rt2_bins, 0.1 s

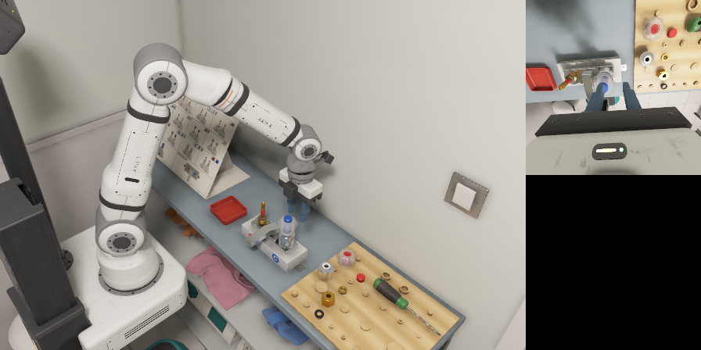R 451 -211 1032, 0 0 -100, -2 -100 0, 34. Base. Camera -249 -807 1873, 54 57 -62, 74 -68 2

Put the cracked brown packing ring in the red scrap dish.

0 127 146 127 128 128 128 176 128 128 128
